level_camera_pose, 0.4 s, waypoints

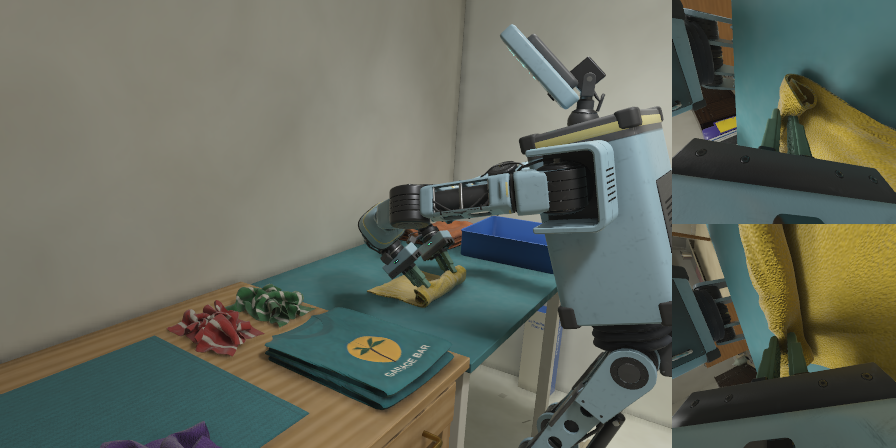R 373 531 1568, 42 70 -59, -55 71 45, 11. L 266 531 1433, 67 69 -28, -56 71 43, 10. Base. Camera 1381, 0 24 97, 100 -2 0
R593633642542570441445571545011 L567633608567569472444571543010 B500500500

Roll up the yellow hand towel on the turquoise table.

R589635645547563438451577541006 L562635612571563469449577539006
